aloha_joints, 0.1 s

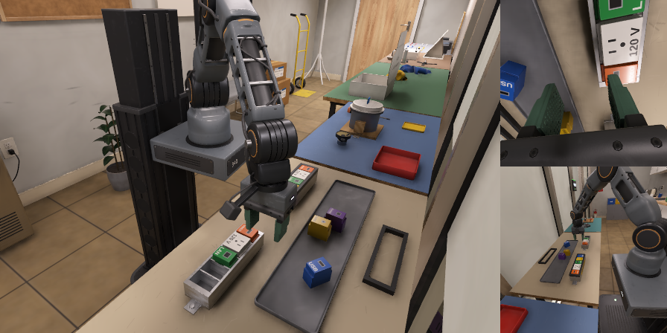R joints 44 35 99 0 46 52, 405 -328 86, 1 0 -100, -99 11 -1, 54. Torso joints 481. Base. Camera 567 -761 481, -37 79 -49, 90 44 2
[0.762, 0.605, 1.735, 0.006, 0.797, 0.915, 0.57, 0.481, 0.000, 0.000, 0.000]

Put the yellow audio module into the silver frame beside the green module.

[0.637, 0.598, 1.748, 0.011, 0.791, 1.037, 0.57, 0.481, 0.000, 0.000, 0.000]
